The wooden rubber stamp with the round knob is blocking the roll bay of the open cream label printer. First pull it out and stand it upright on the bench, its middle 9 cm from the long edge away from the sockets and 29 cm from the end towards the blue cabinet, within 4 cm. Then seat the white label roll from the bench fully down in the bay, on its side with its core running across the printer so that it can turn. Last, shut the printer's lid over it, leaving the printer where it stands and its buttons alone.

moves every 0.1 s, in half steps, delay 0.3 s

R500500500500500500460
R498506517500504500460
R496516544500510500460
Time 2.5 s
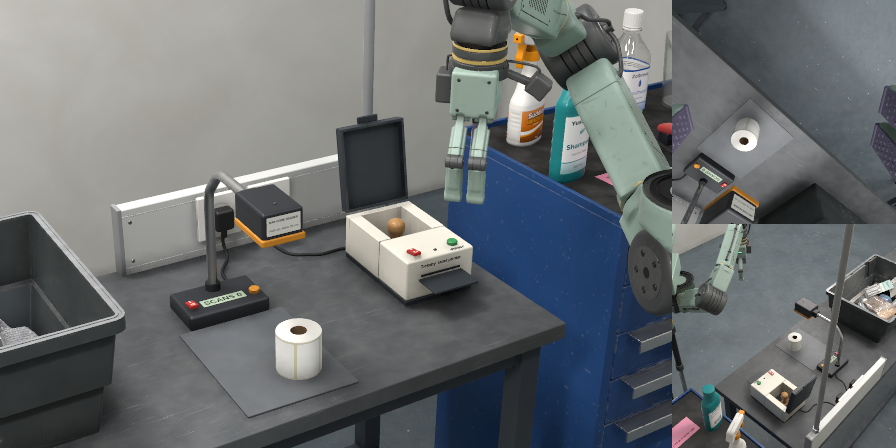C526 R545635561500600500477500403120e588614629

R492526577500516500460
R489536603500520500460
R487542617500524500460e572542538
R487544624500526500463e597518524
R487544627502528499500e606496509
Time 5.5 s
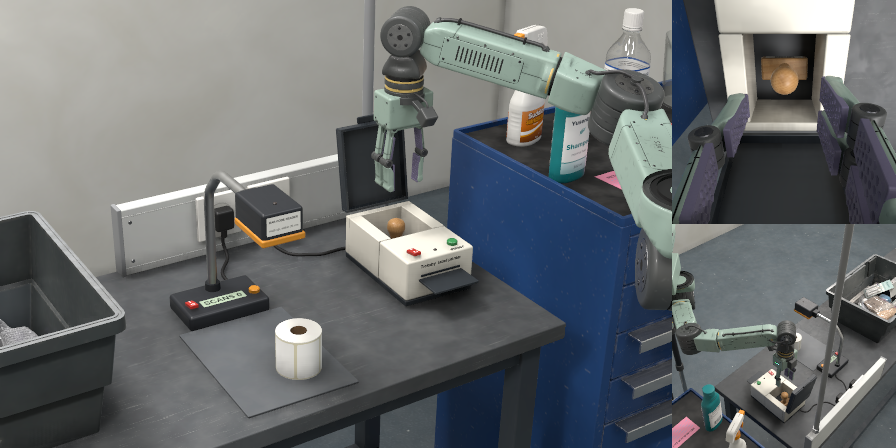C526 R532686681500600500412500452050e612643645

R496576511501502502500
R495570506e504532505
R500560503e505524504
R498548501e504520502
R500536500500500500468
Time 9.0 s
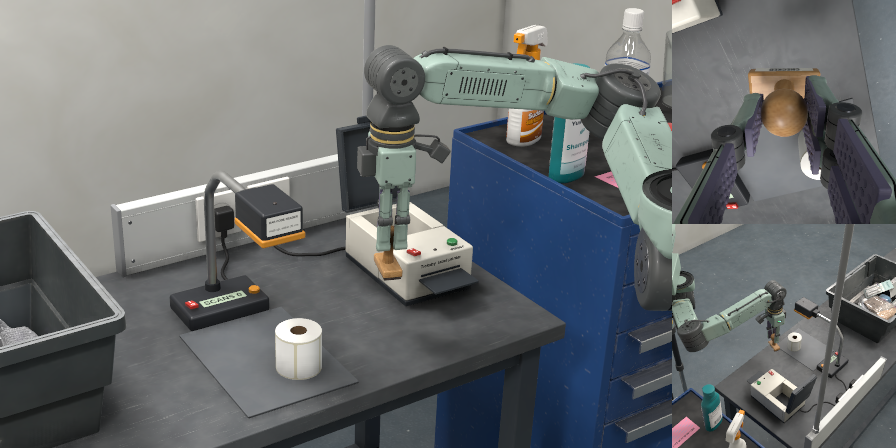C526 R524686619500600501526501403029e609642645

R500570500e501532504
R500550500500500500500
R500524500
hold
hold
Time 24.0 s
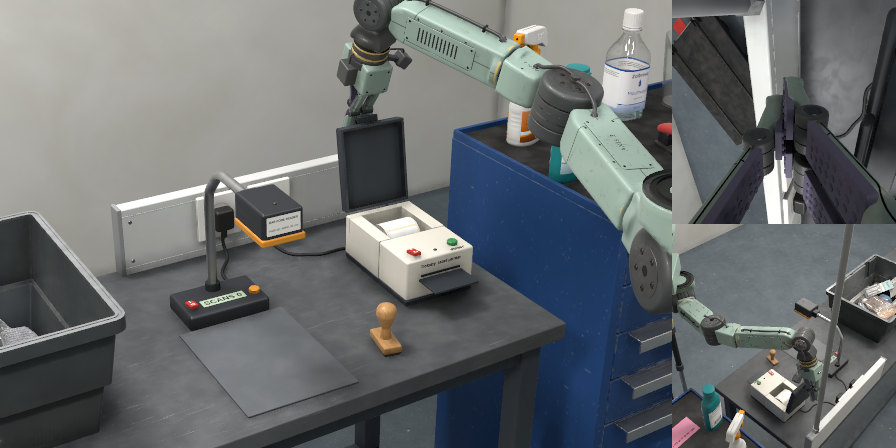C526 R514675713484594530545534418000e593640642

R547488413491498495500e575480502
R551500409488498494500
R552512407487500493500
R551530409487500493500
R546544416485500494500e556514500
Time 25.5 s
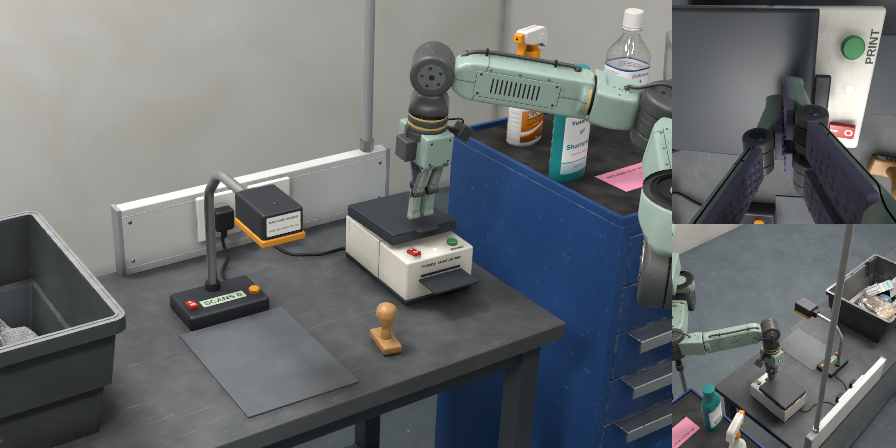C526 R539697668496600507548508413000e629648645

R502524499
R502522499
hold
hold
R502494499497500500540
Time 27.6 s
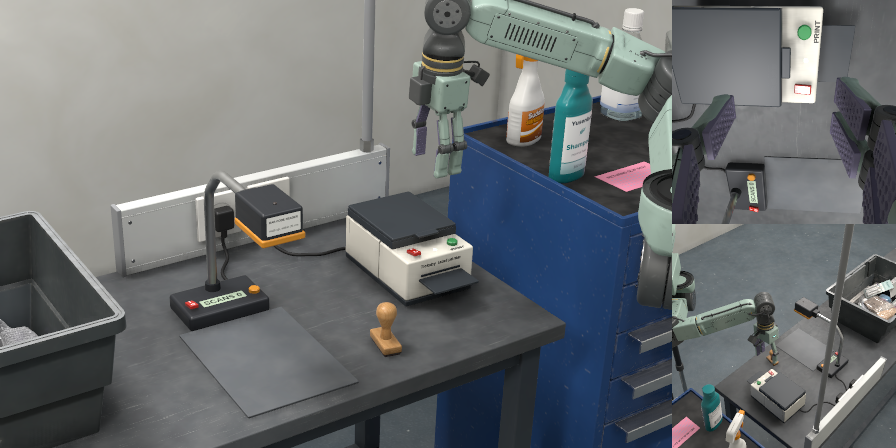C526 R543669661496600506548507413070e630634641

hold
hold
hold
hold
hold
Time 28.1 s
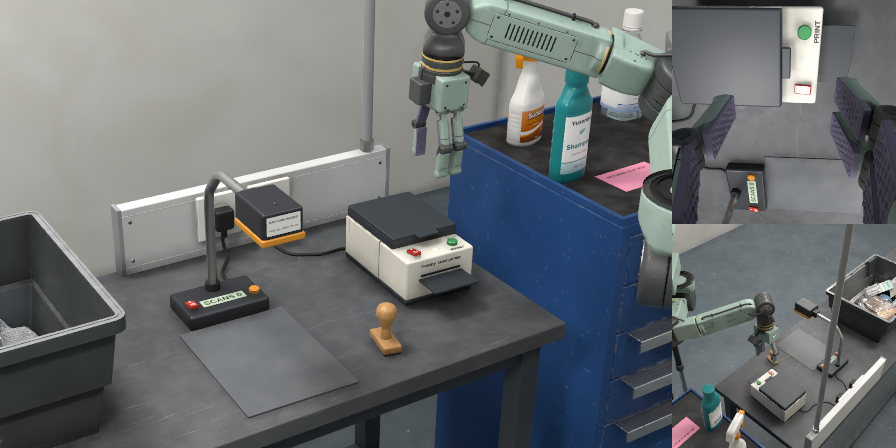C526 R543669661496600506548507413070e630634641

done
